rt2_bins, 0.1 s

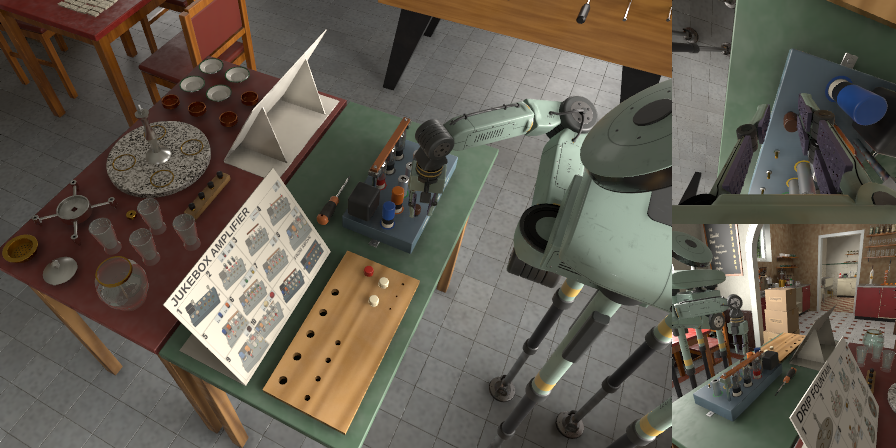R 527 -93 105, 1 0 -100, 96 29 1, 32. Base. Camera 303 780 1189, 29 -53 -79, -89 -46 -2

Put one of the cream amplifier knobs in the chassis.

0 126 139 126 129 127 169 172 128 128 128
